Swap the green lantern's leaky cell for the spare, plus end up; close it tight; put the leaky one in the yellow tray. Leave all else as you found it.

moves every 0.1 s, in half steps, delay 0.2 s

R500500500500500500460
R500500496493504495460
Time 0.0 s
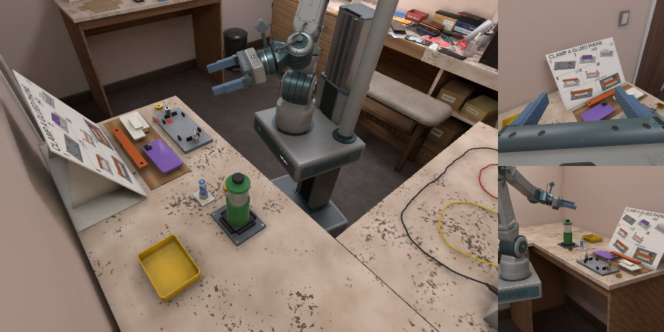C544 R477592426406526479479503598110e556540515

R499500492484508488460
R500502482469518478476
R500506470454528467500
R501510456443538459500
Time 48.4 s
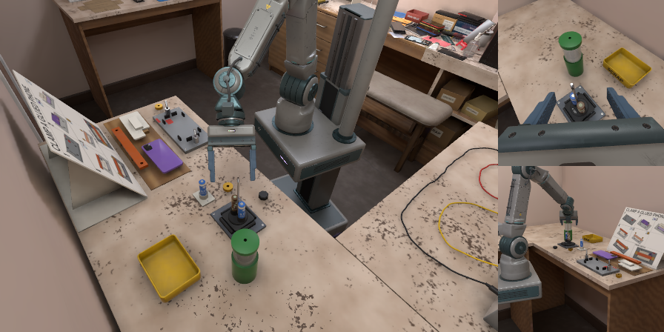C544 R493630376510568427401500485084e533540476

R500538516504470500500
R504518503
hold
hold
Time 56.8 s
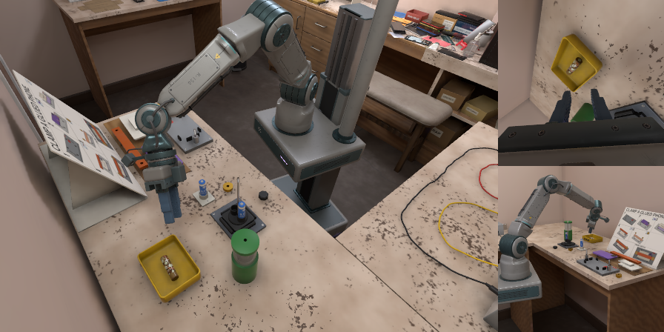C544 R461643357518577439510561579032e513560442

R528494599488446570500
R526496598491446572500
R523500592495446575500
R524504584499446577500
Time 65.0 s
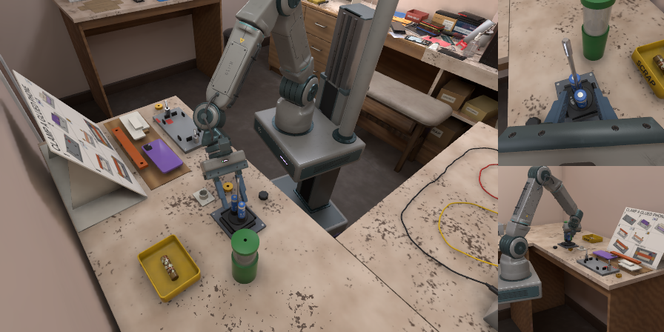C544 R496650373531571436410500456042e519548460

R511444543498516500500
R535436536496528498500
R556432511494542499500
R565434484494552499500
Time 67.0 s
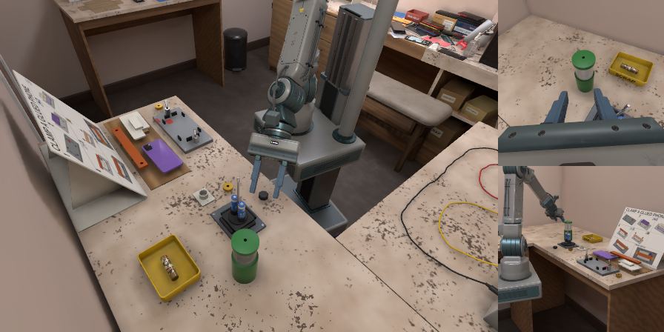C544 R512626360479563426404500527042e546539474

R498512468496518502500e572522447
R498514468496520502500e570526447
R498514468498520502500e564528448
R498522468498520502500e568538443
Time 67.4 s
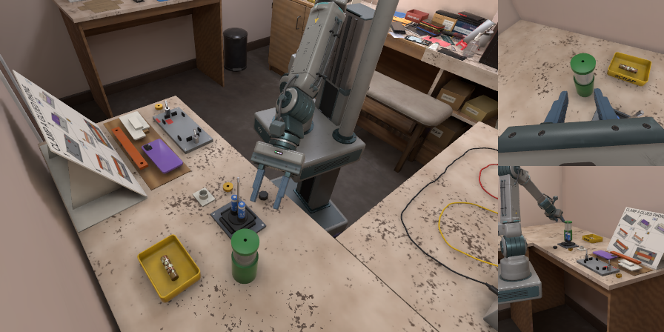C544 R512628355470562427407500538042e557543465

R494546465496530502500
R491570461492540503500
R494570468495536505500
R494552485496524502500
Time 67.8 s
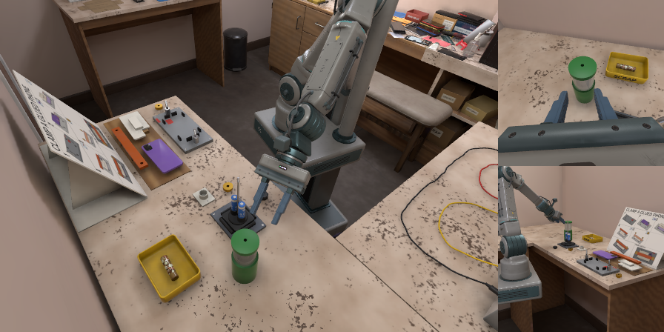C544 R511633348458560432415500552042e572551452

R494524499
R496510502498504500500
hold
hold
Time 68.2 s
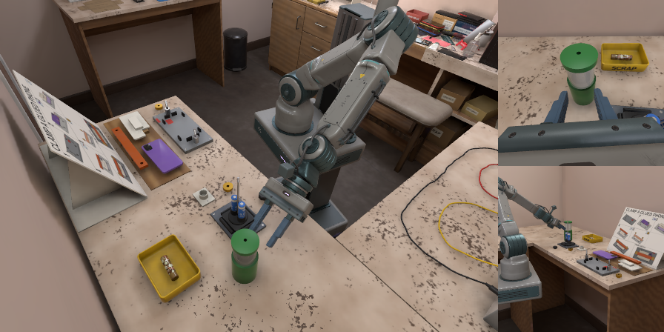C544 R510644344445558439426500567042e587565440

R493506493502500500540
R486516486502500500540
R475526475500500500524
R470532469
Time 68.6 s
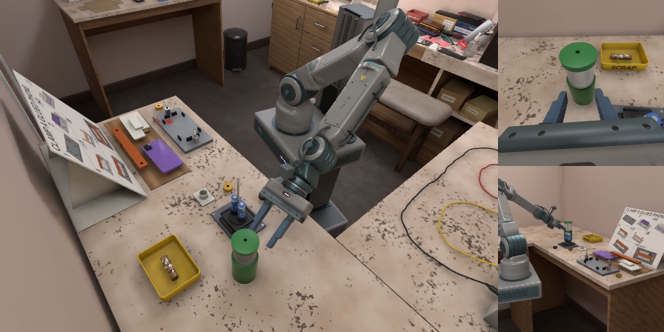C544 R509645344445557439426500567060e587566439

R465534464
R466534466
R472528471
R481520480
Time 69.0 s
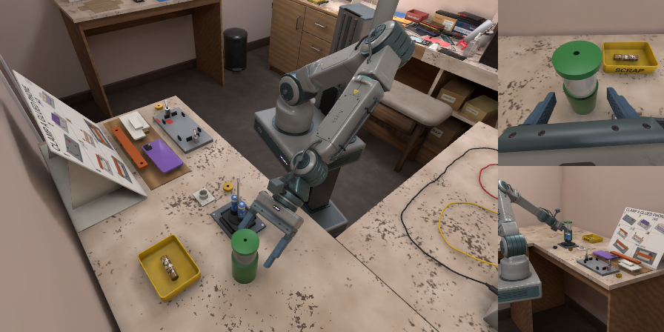C544 R504651338445557440426500567084e584571431

R491510491
hold
R500500500
hold
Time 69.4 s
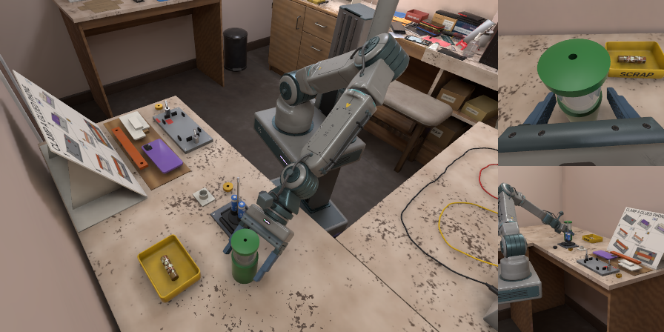C544 R499655333445558439426500567084e580575425

R498500500500500500460
R500500502500500500460
R500500502500500500460
R500500500500500500490
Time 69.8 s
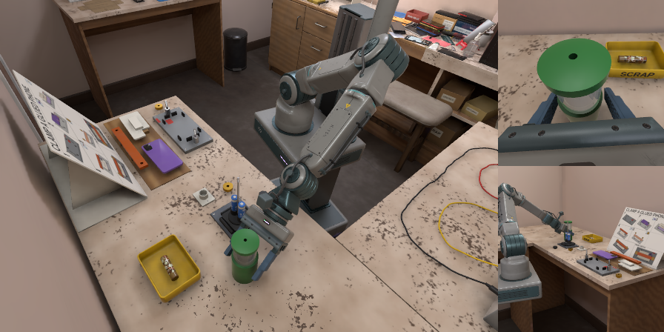C544 R499655333445557439426500567061e580575425

R500500500500500500490
R500500500500500500490
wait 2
R500498500
R500490500e502498504
R500478500
R500458502
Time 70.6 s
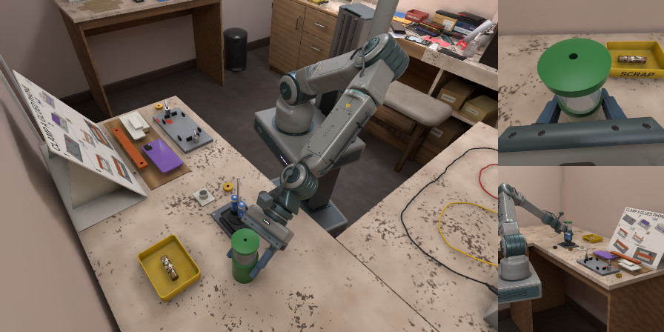C544 R499656333445557439426500567059e580575425

R498438504
R497420510500502500500
R496408519500504500500
R494404531500506500500
